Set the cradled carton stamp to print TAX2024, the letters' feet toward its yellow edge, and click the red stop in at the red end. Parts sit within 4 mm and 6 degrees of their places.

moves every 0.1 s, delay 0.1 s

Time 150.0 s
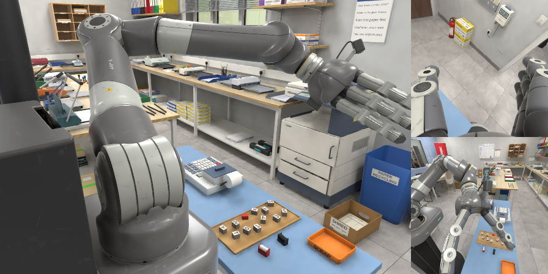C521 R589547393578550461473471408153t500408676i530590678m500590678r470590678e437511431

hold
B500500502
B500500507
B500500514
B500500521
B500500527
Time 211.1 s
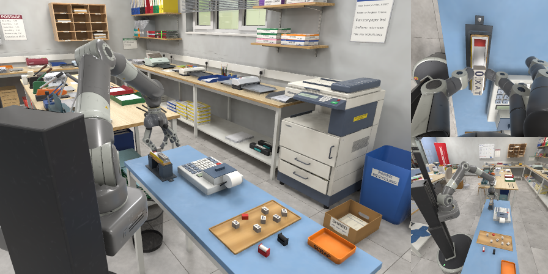C521 R439641580503600502582496557020t500477676i530595676m500520677r470594676e407527496

R500503500501500501500m500493498
R501507499r500501500
R501508499t500504499i500501500
R500507500
R500507500
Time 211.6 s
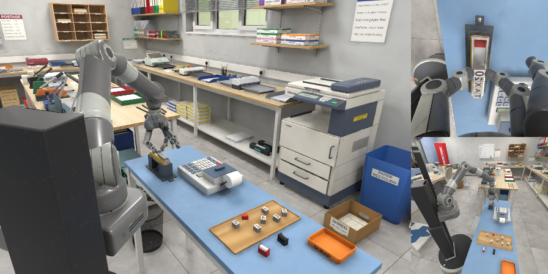C521 R439644580502600503582497557020t500477676i530596676m500520678r470595676e408528496

R500507499i500501499r500501500
R501505499r500502499
R501503499i500502499m500493498r500502499
R501502499t500504499i500503499r500502499
Ri500503499m500494498r500503499
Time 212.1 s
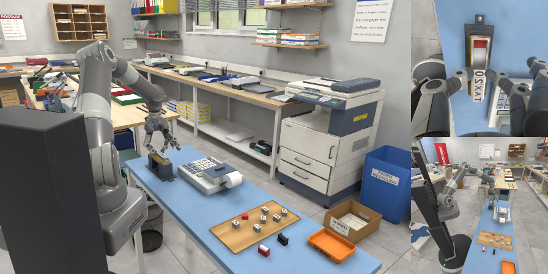C521 R439647580502600503582497557020t500477676i530598675m500520678r470597675e408529497

Ri500502499r500503498
Ri500502499r500503498
Rt500503499i500502499m500496498r500502499
Rt500501500i500501500m500498500r500500501
R500500499t500499500i500499501m500501500
Rt500498500i500498501m500502500r500498501
Rt500496500m500503500
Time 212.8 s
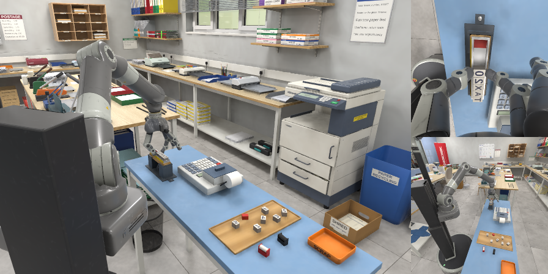C521 R439647580502600503582497557022t500476676i530601674m500521678r470601674e408529497

R500492500t500496500m500503500
R502483500i500505497m500503500r500505497
R511475499500498500500i500515491r500515491
R523473497500495500500i500516490m500502500r500516490
R539477495502492499500i500516489r500516489
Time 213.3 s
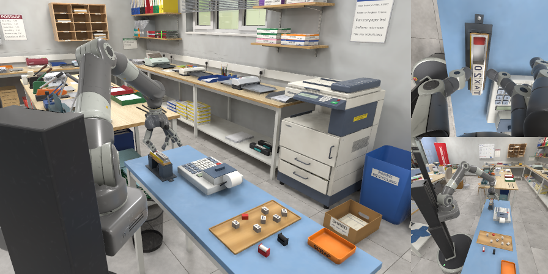C521 R442639579502600503581496559030t500472676i530608670m500525678r470608669e411524494

R551483492505490498500i500512491r500512491
R556489488509489497500i500509493r500508493e523481484
R557492485514490495500i500505495r500505496
R556494481517492491500r500502498
R555496479517493489500i500502498r500505496
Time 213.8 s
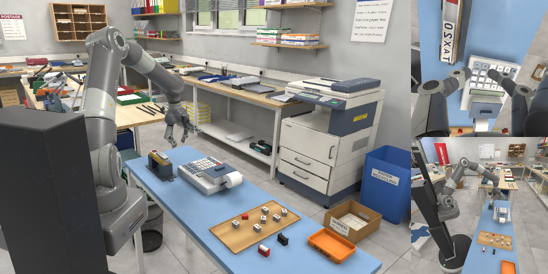C521 R471631574507598521567480571031t500472676i530622659m500526678r470621660e424513484

R553498478516493488500i500503497
R552499477514494487500i500503497r500502498
R552500474509495487500i500505496
R552501472504495488500i500503497
R551502471500496490500e526498487
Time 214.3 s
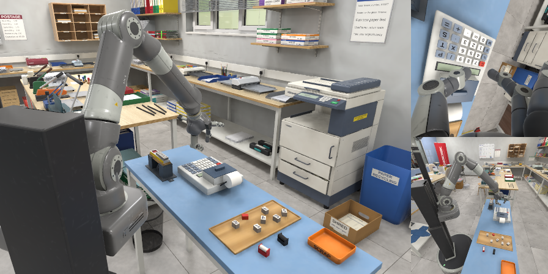C521 R501630561524586544550450570032t500472676i530621660m500526678r470625657e441505470

R550502469497496492500i500505496e522500491
R548503467495496493500i500505496
R548505465494496493500
R546506464494496493500
R544506462494496494500
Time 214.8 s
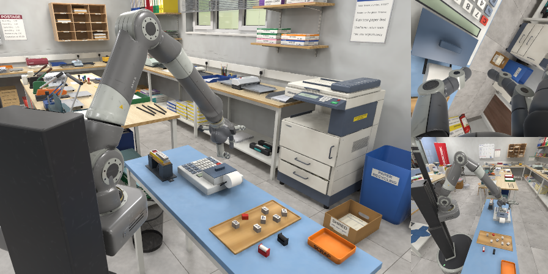C521 R529632543533585541536449578032t500472676i530624658m500526678r470625657e454506465

R541507460494496494500
R540509458494495494500
R539510456492495496500
R538511455490495498500
R535513456488494503500
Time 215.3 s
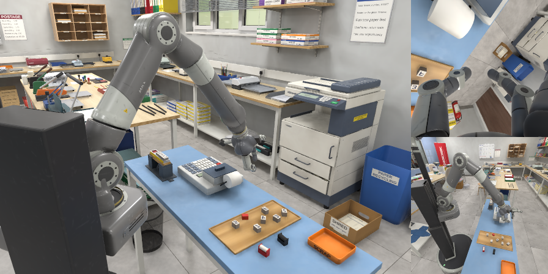C521 R551637520538587532523457587032t500472676i530625657m500526678r470625657e467509458

R534515456486494508500
R533519455485492512500
R530523455485491514500
R525529459487492515500e539536506
R519534467490493515500e539541506
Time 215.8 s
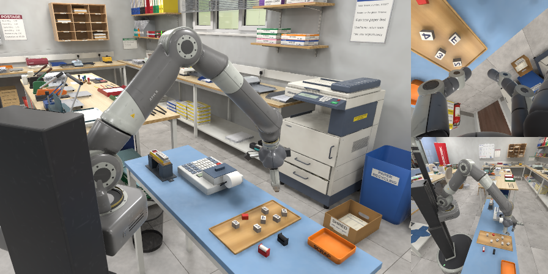C521 R569648495517598512513486598032t500472676i530625657m500526678r470625657e485523460

R512531479493495512500
R506523491496498507500
R501511498498500503500
hold
R500500500
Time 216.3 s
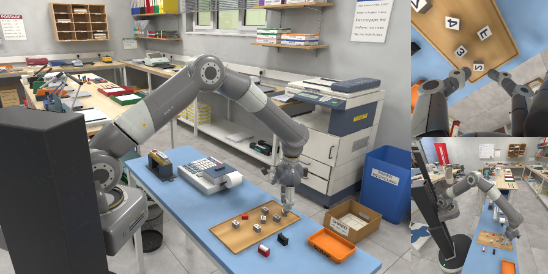C521 R573660487500600503509497600032t500472676i530625657m500526678r470625657e495535461

hold
R500501500
R500505500
R500511499
R500513499
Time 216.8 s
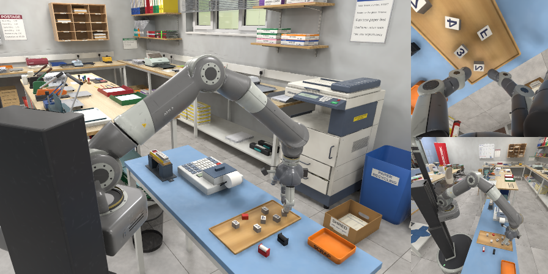C521 R573662486500600503509497600032t500472676i530625657m500526678r470625657e496536462

R500511500
R500508500
R500506500t500503500m500498500
Rt500505500m500495500
Rt500505500
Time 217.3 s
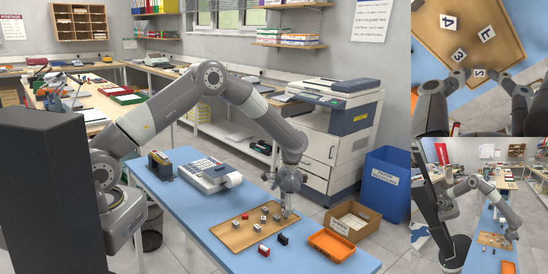C521 R573667486500600503509497600030t500473676i530625657m500525678r470625657e497538462

Rt500502499m500498499
R500500500t500508497i500497502m500488496r500496503
Rt500512496i500493506m500483494r500493506
R500499500t500514495i500493506m500479492r500493506
R500492500t500514495i500492506r500492506
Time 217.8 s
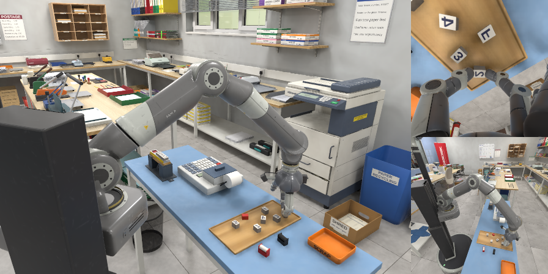C521 R573667486500600503509497600019t500478675i530621660m500520677r470620661e497538462

R500483500t500512496i500492506m500482493r500492506
R497472505500501500500t500511496i500492506m500483494r500492506
R494463512500503500500i500492505m500484494r500492505
R488461525501506499500t500510497i500492505m500485495r500492505
R480464538503509497500i500492505r500492505
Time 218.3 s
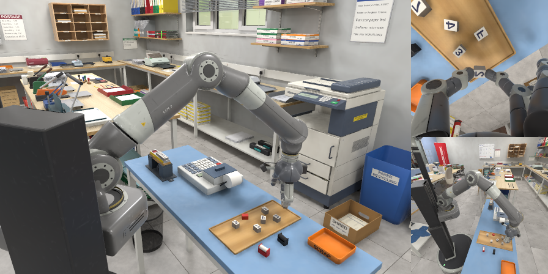C521 R571653490501600504512496599019t500478675i530608669m500520677r470608670e490529462

R474470545506510492500t500509497i500492505m500486495r500492505
R470476548509509488500i500493504r500494503
R466481547512508486500t500508498i500496502m500488496r500497501
R464484547515508486500t500507498r500498500
R463487546517507488500i500499500m500489496r500497501
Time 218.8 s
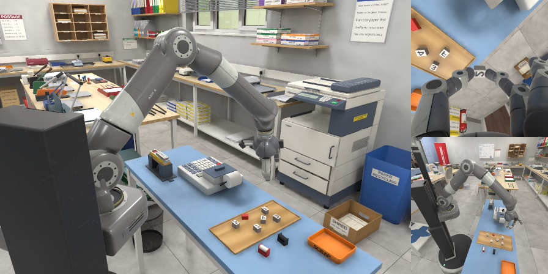C521 R556639516522596519527476593019t500478675i530599675m500520677r470599675e468513465

R461489545517506490500t500507498i500498500m500490497r500496502
R459490543515505494500t500506498i500498501
R457491542512505499500i500497501m500491497
R456493541509505503500t500505498m500492497
R455495540507504506500
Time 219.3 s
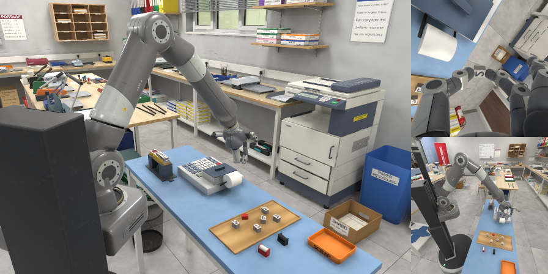C521 R534633541536584540534449579020t500478675i530596676m500521677r470595676e455506465

R453495538506503507500
R452495536506503507500
R450496534505504508500t500506498m500491497
R449498532505504508500m500490497
R447499530505504508500t500507498m500489497
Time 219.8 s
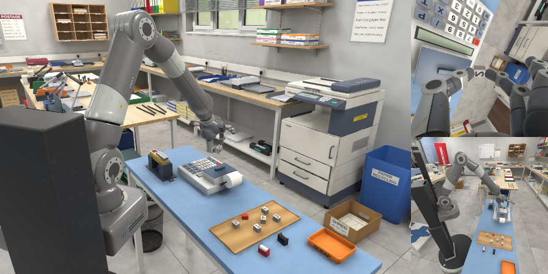C521 R507631561528584546547446570020t500478675i530594676m500520677r470595677e442506471

R446499527504504509500
R445500525502504509500
R444501524499505510500t500506498m500491497
R443502522493505511500t500505499m500493498e464509517
R443503520488506512500t500504499i500501500m500494498r500501499e467514521
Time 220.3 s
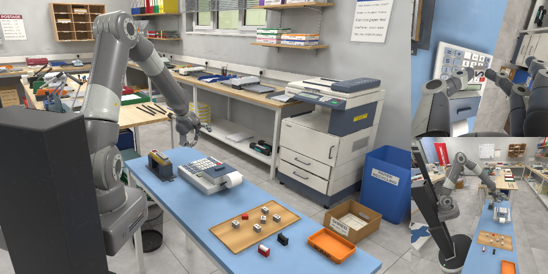C521 R476631575517587546562454563020t500478675i530594676m500520678r470595677e426508477

R443506518484508512500i500503499m500495498r500503498e468520525
R443508516481509510500t500503499i500506497m500496499r500506497e469527530
R445511513480510508500i500507496r500508496
R449515510482510506500i500508495r500508496
R464517506486507503500t500502499i500507496r500507496
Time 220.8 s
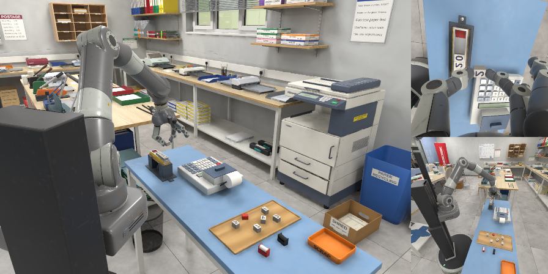C521 R444635583504599514579488560021t500478676i530601673m500521678r470601673e410523492

R481516503491504501500i500506497m500496498r500506497
R493510501496501501500i500505497r500505497
Rt500503499i500504498r500504498
R501500500500500501500t500505499i500501500m500493498r500500499
Rt500508497i500495503m500489496r500495503
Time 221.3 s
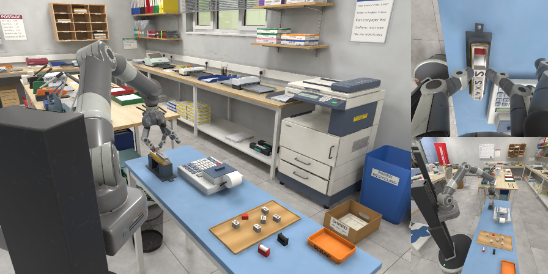C521 R436641584503600502582496557021t500477676i530610668m500521677r470610669e408529497

Rt500509497i500492505m500487496r500493504
R500503500t500508497i500493504m500488496r500492504
R500507499t500507498i500493504r500492504
R500508499m500489497r500493504
R500507500t500506498i500495502m500490497r500495503
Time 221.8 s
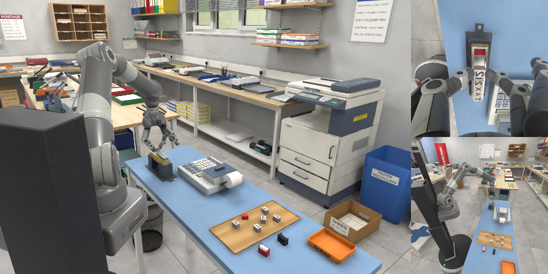C521 R436643584503600502582497557020t500478675i530601674m500520677r470599674e408530498

R500507500501499500500
R500507500t500505498i500497501m500491497
R500505499i500498501m500492497r500499500
R501503499
R501502499t500505499
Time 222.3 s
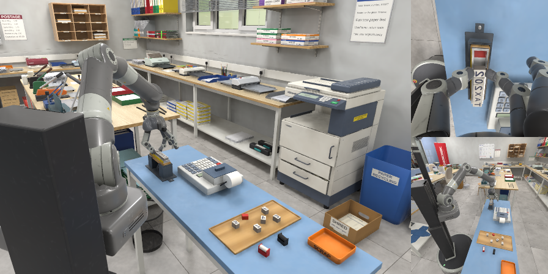C521 R436647584503600503582496557020t500478675i530596676m500521678r470595676e408531499

hold
Rt500506498m500491497
hold
Rt500505499m500493498
Rt500502499m500497499
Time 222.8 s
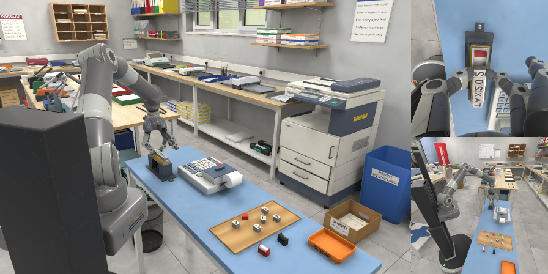C521 R436647584503600503582496557020t500478676i530595676m500520677r470595676e408531499

R501500499t500499500m500501500
Rt500498500m500502500
Rt500497500m500503500
R500493500t500496500m500503500
R501483499
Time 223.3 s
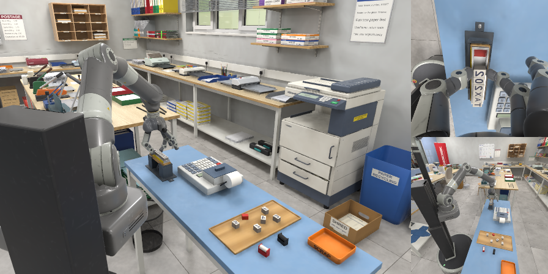C521 R437647583503600503582496557025t500475676i530595676m500523678r470595676e408530498

R509476497500499500500t500497500i500513493r500513493
R519474495500497501500i500519489m500501500r500517491
R534477491501494500500i500523485m500501500r500517490
R547483485503492499500i500517488r500515490
R553488480508491497500i500511492r500513490
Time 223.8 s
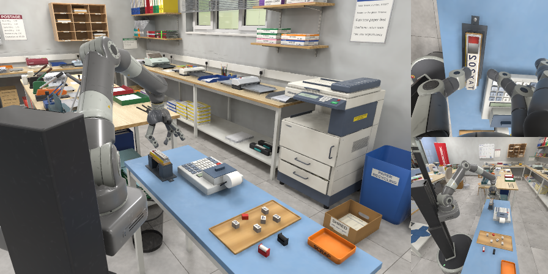C521 R448635580503600505578495563031t500472676i530615664m500525678r470612667e416522492

R554491478513492496500i500506495r500510492
R552494475515493494500i500503497r500506495
R551496473516494491500
R549497471515495489500
R548498469513495488500r500501499
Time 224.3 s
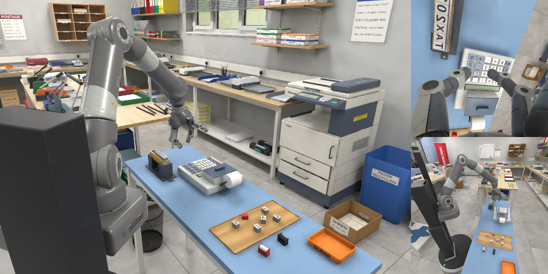C521 R477631568512594531566469569031t500472676i530624657m500526678r470624657e429507475

R548500467508495489500i500501500
R547501466504496491500
R545501465500496492500
R544502463497496493500
R542503462496497493500
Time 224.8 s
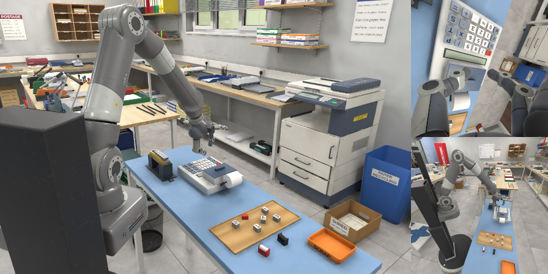C521 R503631549525588541552452571031t500472676i530625657m500526678r470625657e443502463

R541504460495497494500
R539505458495496494500
R538506456495496494500
R535507455495496494500
R533508454494496495500
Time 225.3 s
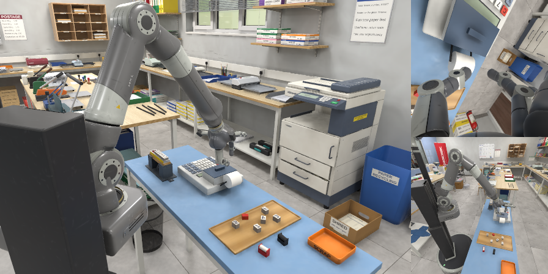C521 R526633526533587536540453578031t500472676i530625657m500526678r470625657e453501454

R530510453492496496500
R529512453491496498500e513503495
R527514453489495503500
R525516452487494507500
R523520452486493510500
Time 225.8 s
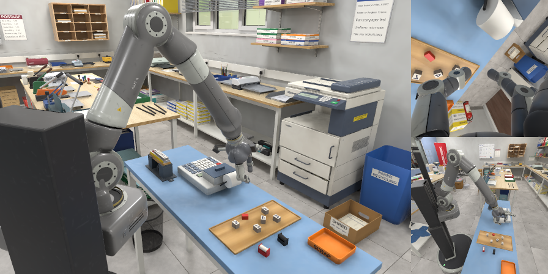C521 R542640500531592524531467589031t500472676i530625657m500526678r470625657e463504451

R521524453486492513500
R517530459488493514500
R513535467491494514500
R507531479494496511500
R503522491496498507500
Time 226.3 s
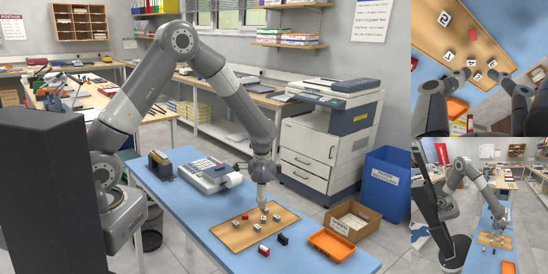C521 R550656477505600506523493597031t500472676i530625657m500526678r470625657e482517453

R501511498
R500504500
hold
hold
R500506500
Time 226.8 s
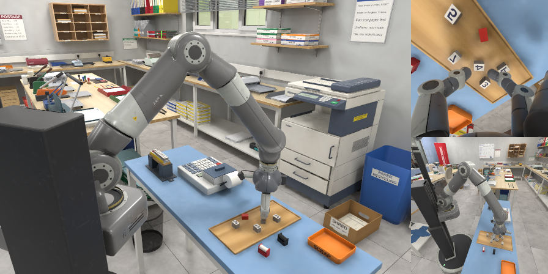C521 R551661476501600503522497598031t500472676i530625657m500526678r470625657e485519455

R500512500
R500513500500499500500
R500511500
R499507500
R500505500t500504500m500496500
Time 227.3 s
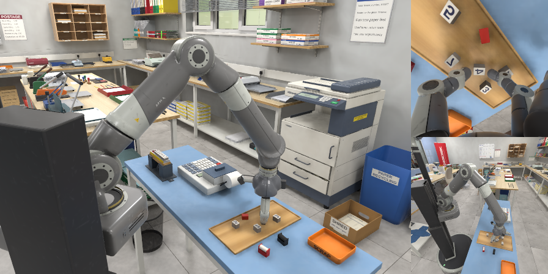C521 R551666476501600503521497598031t500472676i530625657m500526678r470625657e488523455

Rt500505500
Rt500505500m500496500
Rt500503499m500496499r500499501
R499500500t500509497i500496503m500486495r500495504
Rt500515494i500493506m500477491r500493506
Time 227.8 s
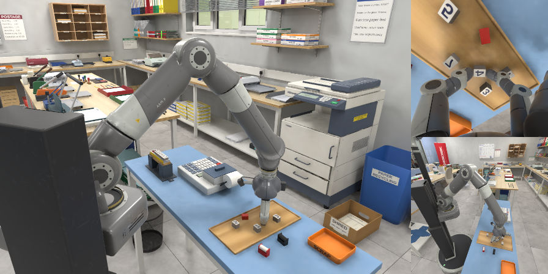C521 R551667476501600503521497598022t500476676i530625657m500521678r470624657e488523456

R500498500t500514495i500493506m500479492r500492506
R500490500i500492506m500481493r500492506
R500481501t500512496i500492506m500483494r500492506
R498470506500501500500t500511496i500492506m500484494r500492505
R496463513500503500500t500510497i500492505m500485495r500492505
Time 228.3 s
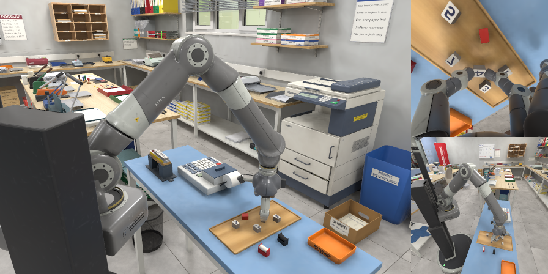C521 R551661476501600503521496598019t500478675i530613666m500520677r470612666e484519455

R492461527501506498500t500509497i500492505m500486495r500492505
R488464539502508496500t500508497i500493504m500487495r500492505
R483470547505509493500i500493504m500488496r500492504
R479476550509509489500t500507498i500494503r500492504
R475481550513508487500i500495502r500493503
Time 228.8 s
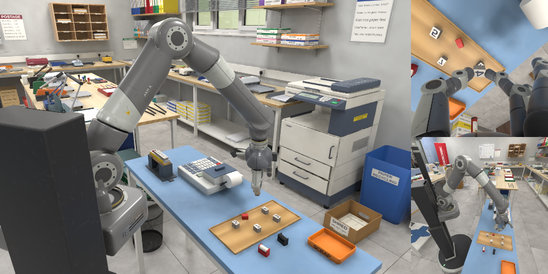C521 R544642495511599509534488593019t500478675i530602673m500520677r470600673e467508457

R473484549515507487500i500496502m500489496
R471487549515506489500i500496502
R468489549515505492500i500496502m500490497r500499501
R466491548513504496500t500507498i500497501
R465492546511504500500
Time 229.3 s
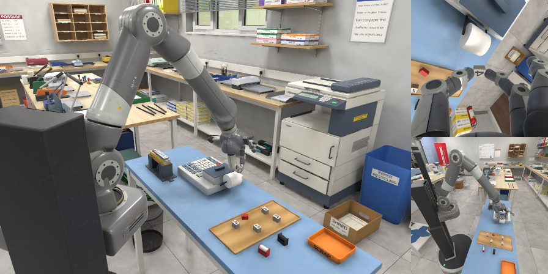C521 R529634523532589532540457581020t500478675i530595676m500520677r470595676e452502457

R464494545508504504500t500506498m500491497
R462494545506504506500
R459495544506503506500t500505498m500492497
R458497541505503506500
R457497539504504507500
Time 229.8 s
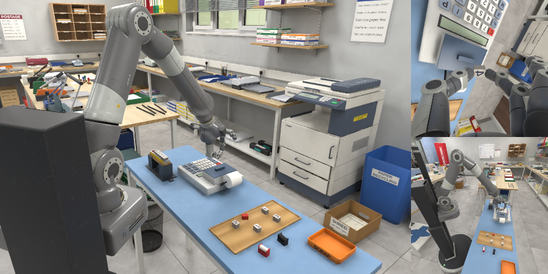C521 R507631548528587542550450571020t500477675i530594676m500520678r470595676e443503465

R454498537504504507500e477504515
R452499535504503507500t500506498m500490497e477504514
R451500533504503507500t500507498e479505513
R451501531501504508500m500489497e477507514
R449502530498504509500e474509517
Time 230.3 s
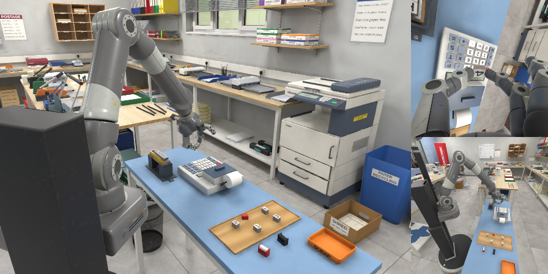C521 R481630568519587545562454564020t500477675i530594676m500520678r470595676e429506473

R448503529493505510500m500490496e475513521
R448504527488506510500t500506498m500491497e475518525
R448506524484507509500t500505499m500493498e473525530
R446508522482507508500t500504499i500501500r500501500
R448512520483508506500i500502499r500502499
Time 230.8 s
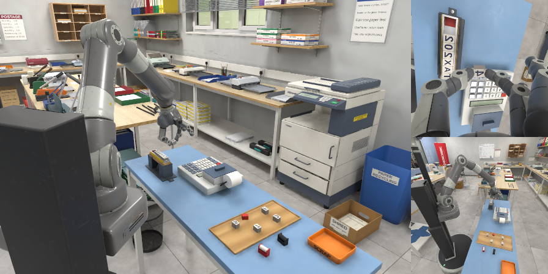C521 R451633582507597525575479562020t500477676i530594676m500520678r470595676e415517488

R455515516485508504500t500504499i500503498m500494498r500503499
R469516510489505502500t500503499i500505497m500495498r500505497
R484514505493502501500i500507497m500496498r500507496
R494508501t500502499i500508496r500508496
R499502500499500501500t500503499i500507496r500507496
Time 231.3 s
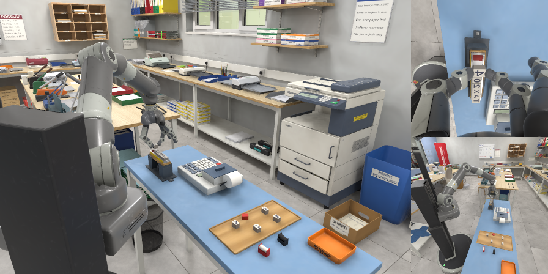C521 R434641588504600502582496557021t500477676i530601673m500521678r470601673e408531499

Rt500505499i500503498m500492498r500503499
Rt500507498i500497502m500489497r500496502
R500501499t500508497i500493504m500488496r500494503
R501504499501500500500t500507498i500492504m500489497
R501507499t500506498i500494503m500492497r500494503
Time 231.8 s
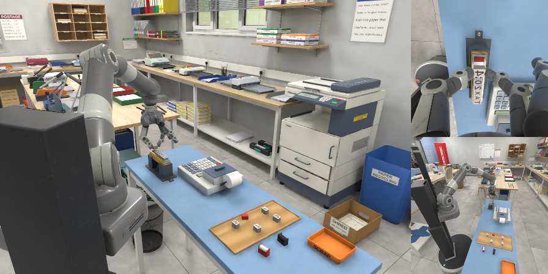C521 R433641588503600502582496557020t500478676i530601673m500520678r470601673e409531499

R501508499t500505499m500493498
R501508499t500504499i500501500m500494498r500499501
R501507500t500503499i500504498m500495498r500503498
R500506500i500507496m500496499r500507496
R500505499t500502499i500508495m500497499r500509495
